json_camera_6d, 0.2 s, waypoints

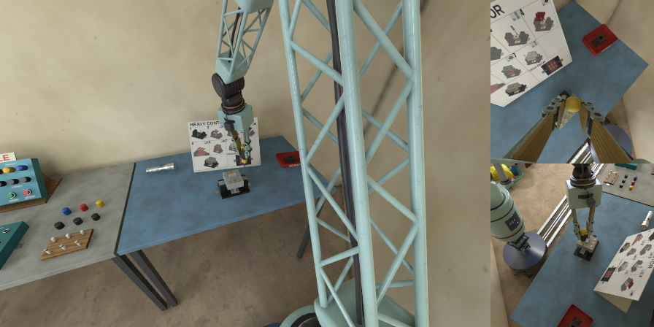R -8 -58 867, 15 65 75, 83 33 -45, 32. Base. Head -20 38. Camera 725, 0 -79 -61
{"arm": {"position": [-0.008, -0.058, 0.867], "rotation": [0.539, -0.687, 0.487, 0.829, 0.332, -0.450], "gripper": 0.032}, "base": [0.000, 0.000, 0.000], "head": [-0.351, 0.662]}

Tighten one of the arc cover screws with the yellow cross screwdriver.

{"arm": {"position": [-0.008, -0.057, 0.869], "rotation": [0.546, -0.682, 0.487, 0.825, 0.336, -0.455], "gripper": 0.000}, "base": [0.000, 0.000, 0.000], "head": [-0.362, 0.662]}
